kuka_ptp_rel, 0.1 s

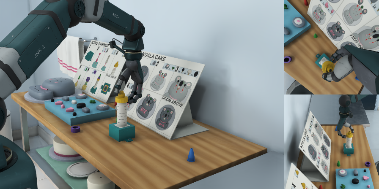R joints -20 48 60 71 24, 616 233 956, -60 4 -80, 80 -5 -60, 50, tips 16 14 124, 21 79 125, 3 79 125. Torso joints 587. Base. Camera -116 -687 1285, 64 72 -27, 75 -66 1

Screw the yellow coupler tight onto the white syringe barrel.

PTP_REL {A1 -0.80, A2 0.77, A3 -1.34, A4 0.74, A5 -10.93}
